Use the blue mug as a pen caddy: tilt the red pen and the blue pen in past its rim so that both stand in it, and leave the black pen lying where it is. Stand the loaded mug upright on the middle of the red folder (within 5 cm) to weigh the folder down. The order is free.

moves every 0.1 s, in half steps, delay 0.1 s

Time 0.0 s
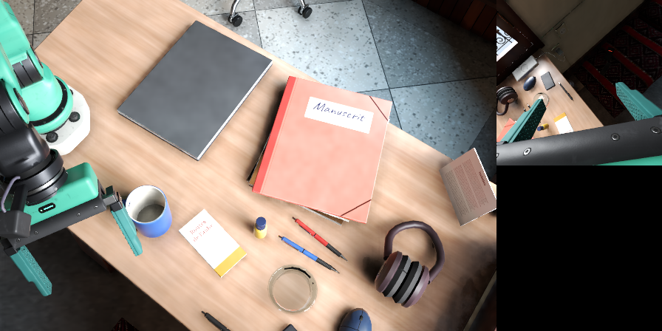C564 R452661293530580448409508460110

hold
R500506504
R499516513502498501500
R500538531503496502500
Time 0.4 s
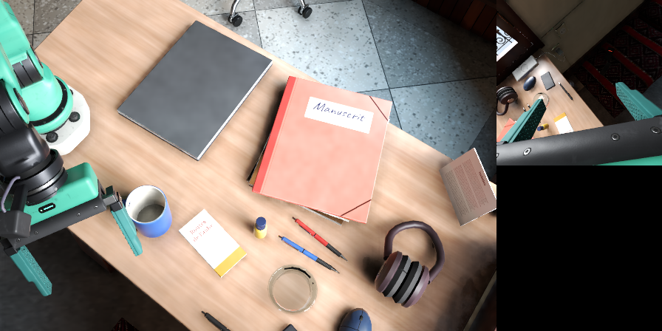C564 R452661293530580448409508460110

R498562551505494503500
R497588569508492505500
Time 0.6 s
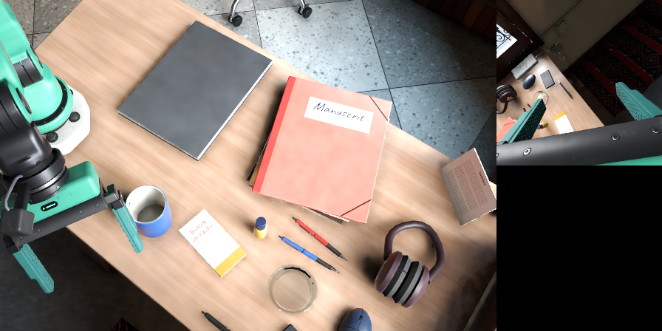C564 R452664295530581449409508459110

R496606585510490506500
R496616592512488507500
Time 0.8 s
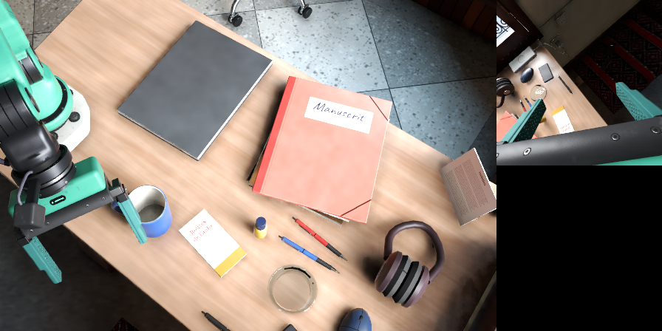C564 R452671301530582451410507457110

R496620597512488507500
R497622598512486507500
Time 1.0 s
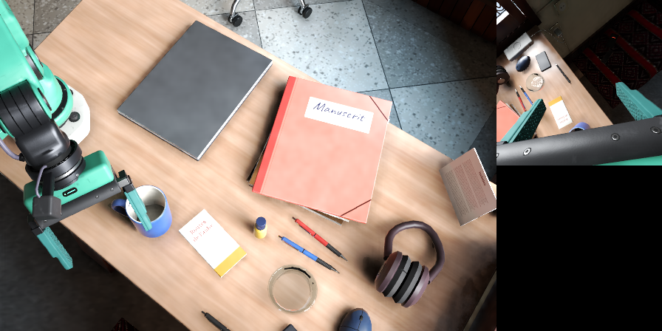C564 R452681309530584455411507454110

R497622598512486507500
R496622599512484507500
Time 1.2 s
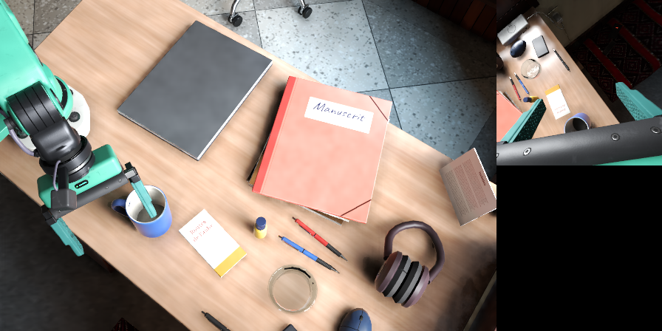C564 R451691317530586459413507451110

R496620599512484507500
R497612595509482508500
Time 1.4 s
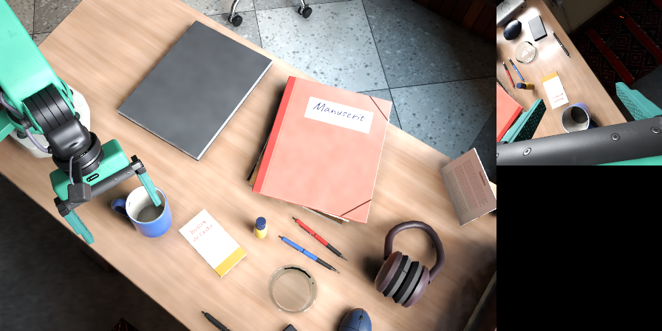C564 R451702325529588463415506448110

R498602586509482508500
R499582568507486507500
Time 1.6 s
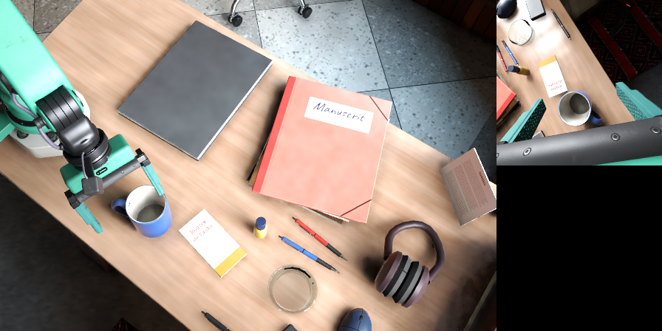C564 R451712334529590468418506443110

R501558550507490504500
R502534530503494502500
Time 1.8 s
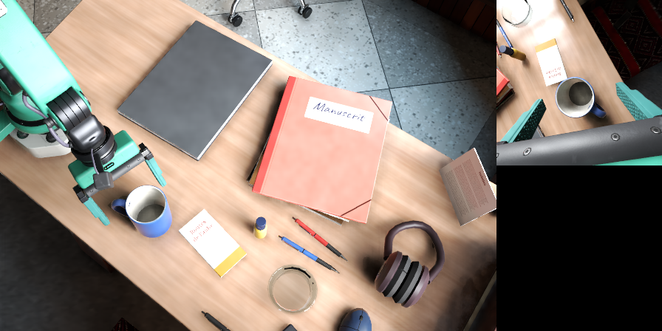C564 R450720340528591471421506439110

R502516515
hold
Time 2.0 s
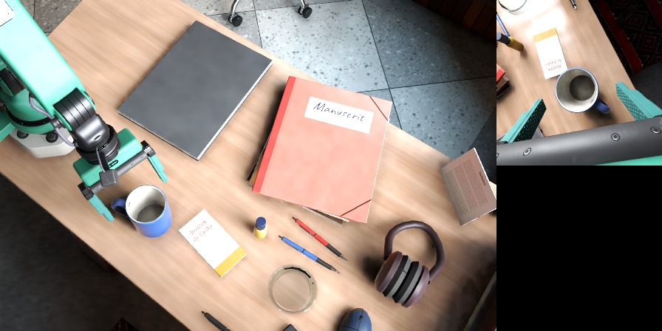C564 R450724343528592473422506438110

R501500503
hold
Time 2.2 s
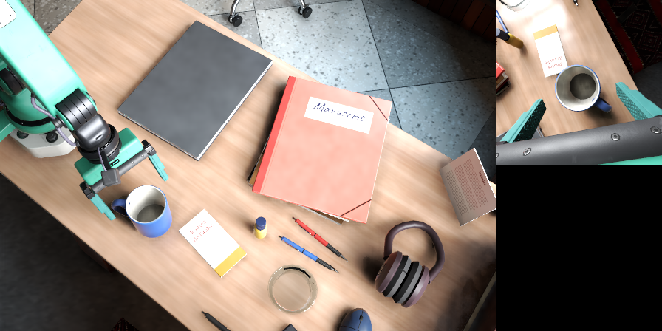C564 R450725344528592473422506437110

hold
R501506498
R504514498
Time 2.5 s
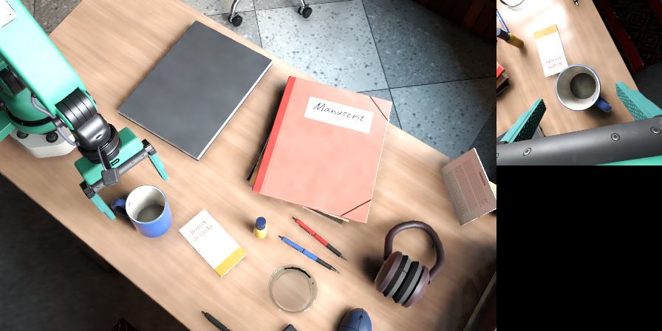C564 R450725344528592473422506437110

R509530494
R513546491
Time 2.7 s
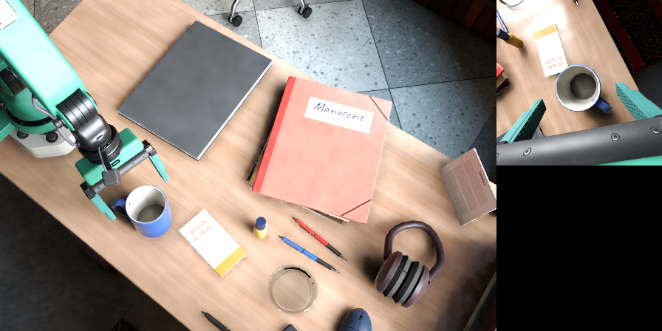C564 R451726344528592473422506437110

R515556488
R515560488
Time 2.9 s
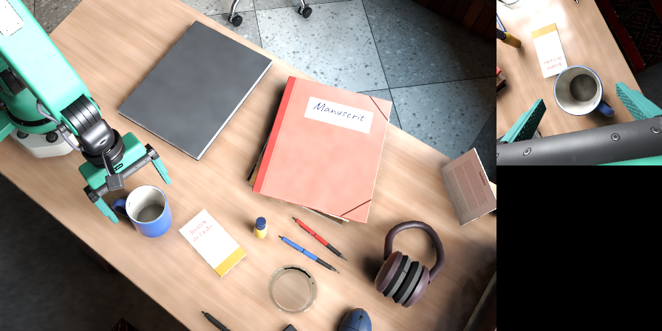C564 R452729343528592473422506437110

R514550490
R510538492
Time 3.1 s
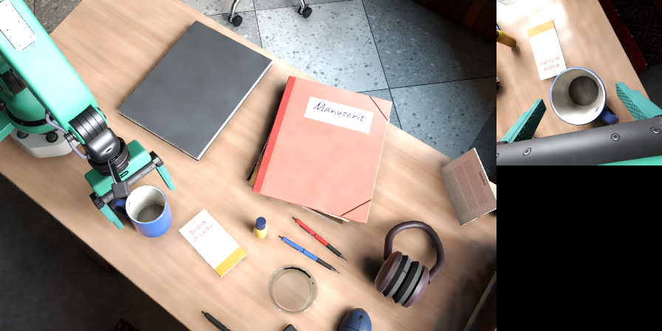C564 R453734342528592473422506437110

R506522494
hold
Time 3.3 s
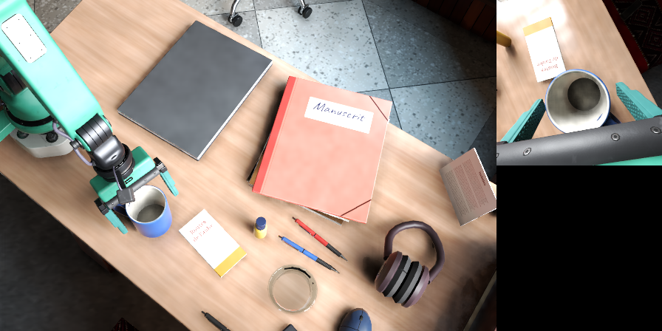C564 R454738341528592474422506437110

hold
R500500500500500500460
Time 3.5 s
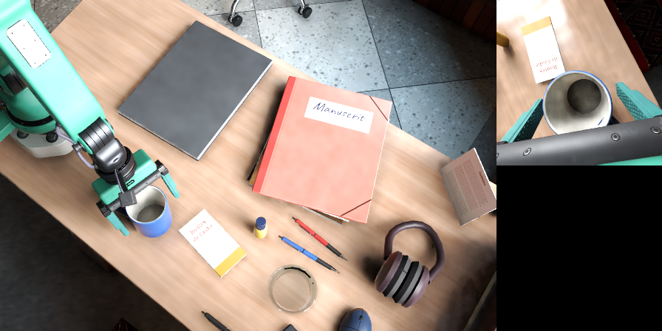C564 R454739341528592473422506437110

R499500502500500500460
R499500502500500500460
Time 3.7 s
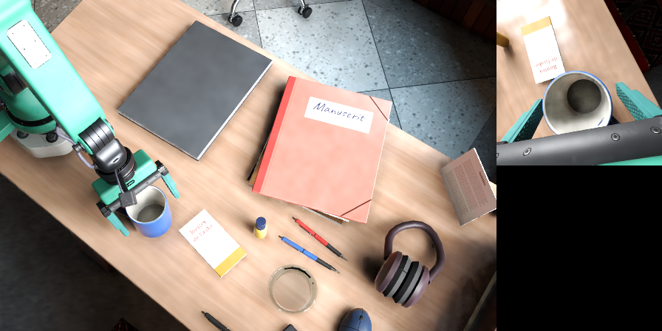C564 R454739341528592473422506437104

R500500500500500500460
R500500500500500500490
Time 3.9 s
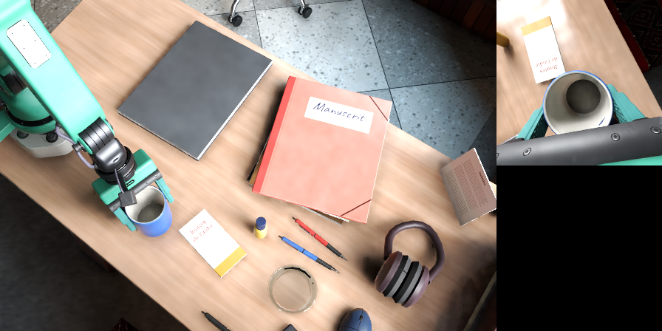C564 R454739341529592473422506437079

R500500500500500500490
R500500500500500500490
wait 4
R502490501500498500500
R507478504
R524460511500492500500
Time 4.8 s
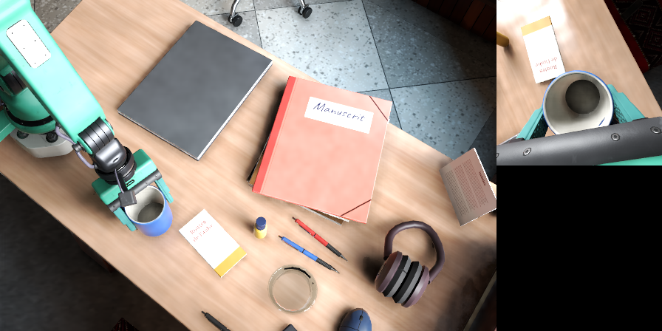C564 R454739341528592473422506437079

R545450519500486500500
R577442532500476500500
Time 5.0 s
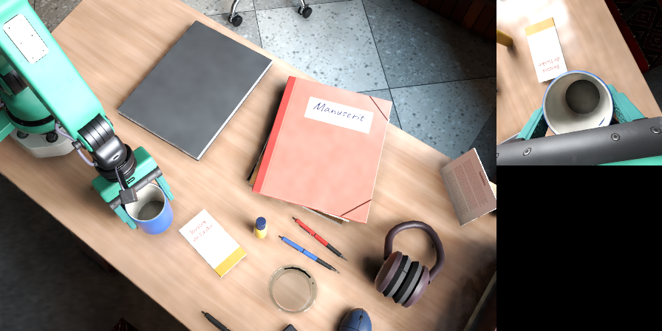C564 R455737342529592474423506436079

R603444546500470500500
R625448558500464500500
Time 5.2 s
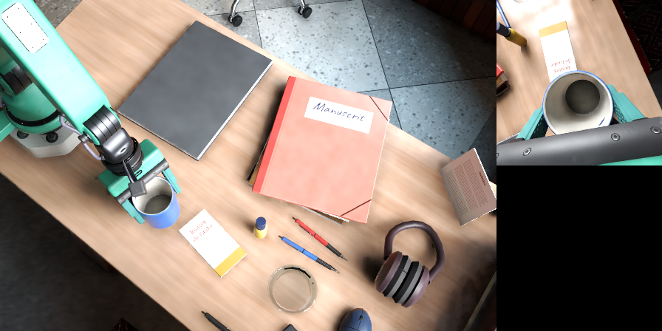C564 R461732344530592476427506432079

R635454564500464500500
R641458568500464500500
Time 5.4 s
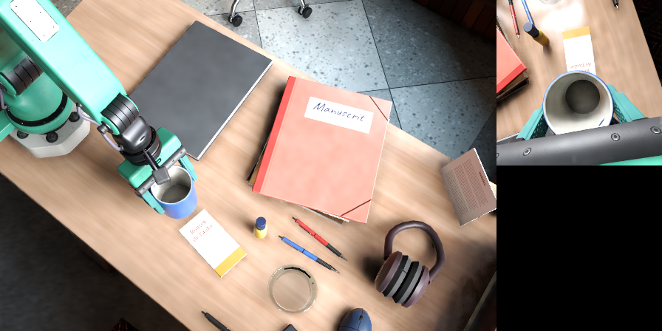C564 R471727348532592479435506425079

R643464569501468498500
R643474569501470498500
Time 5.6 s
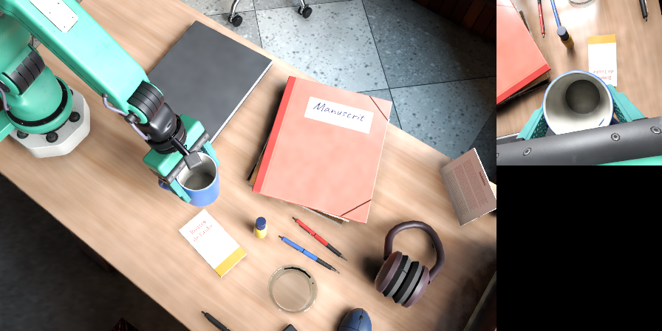C564 R483723353534592483443506418079

R644484568501472498500
R644498568500474500500
